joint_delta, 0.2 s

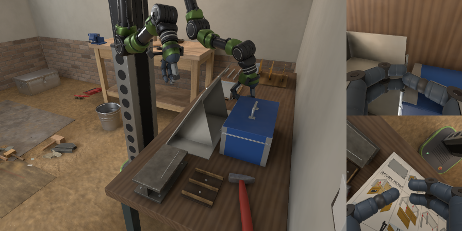R joints 21 -15 136 -12 -84 -165, 365 -353 259, -3 0 -100, -78 63 3, 13, tips 0 -16 130, 12 14 131, -12 14 130. L joints -28 23 65 -14 -67 -145, 551 -25 98, -26 -1 -97, 96 5 -26, 0, tips 0 6 128, 12 -6 131, -12 -6 131. Torso joints 822. Base. Camera 770 -992 551, -46 74 -50, 85 52 -2

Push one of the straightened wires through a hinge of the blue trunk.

R500500500500500500501t500500500i500500500m500499501 L500500500500500500504t500506501i500493500m500493500 B500500500
